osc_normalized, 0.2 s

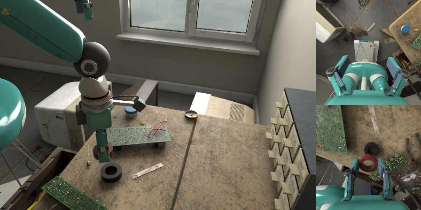R 379 -487 83, 1 0 -100, -26 -97 0, 48. L 490 -24 290, 0 0 -100, 0 -100 0, 96. Camera 258 -957 512, 42 73 -54, 87 -49 2

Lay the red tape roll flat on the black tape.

[0.038, -0.057, -0.048, 0.000, 0.000, 0.000, 0.06, 0.000, 0.000, 0.000, 0.000, 0.000, 0.000, -1.00]
